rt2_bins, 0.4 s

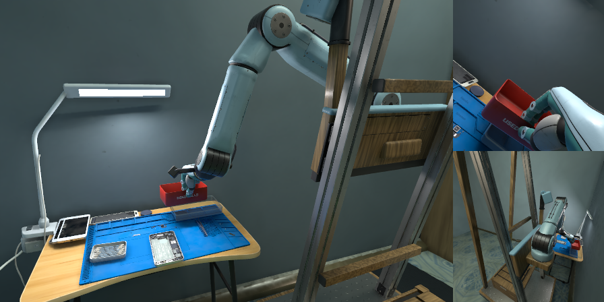R 461 506 109, 37 1 -93, 92 9 37, 0, tips 16 40 124, 24 53 126, 8 52 126, -10 43 56, -22 41 51. Camera -378 722 451, 90 -38 -23, -39 -92 1

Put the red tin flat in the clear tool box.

0 138 104 118 130 126 100 255 128 128 128 128 128 128 128 128 128 128 128 128 128 128 128
